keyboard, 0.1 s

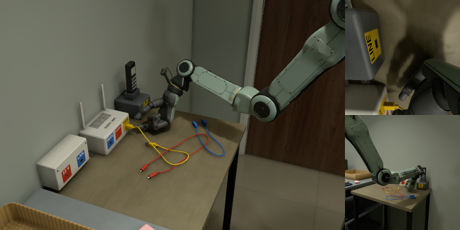R -121 774 1185, -85 18 -49, 21 98 -1, 10, tips 19 36 149, 20 78 151, 8 53 84, -13 48 77. Base. Camera 1608, 0 53 85, 100 0 0

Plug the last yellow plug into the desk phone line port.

> d7 r5 x1 middle 0 0 2
